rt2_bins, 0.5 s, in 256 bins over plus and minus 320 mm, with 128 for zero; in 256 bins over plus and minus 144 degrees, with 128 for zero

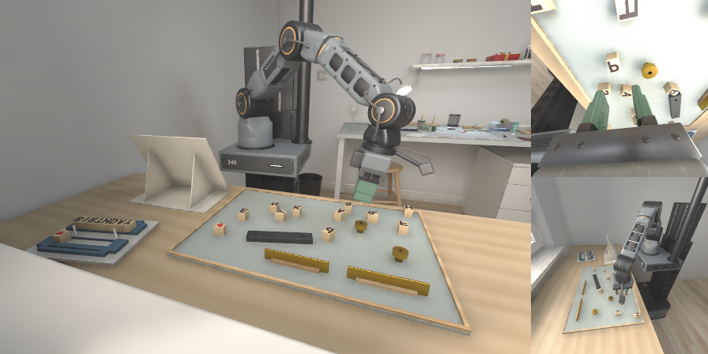R 407 402 80, 0 -18 -98, 100 -3 1, 38. Base. Camera 996 362 312, -89 -31 -33, -32 95 -1

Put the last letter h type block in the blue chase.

0 109 169 126 130 128 127 152 128 128 128
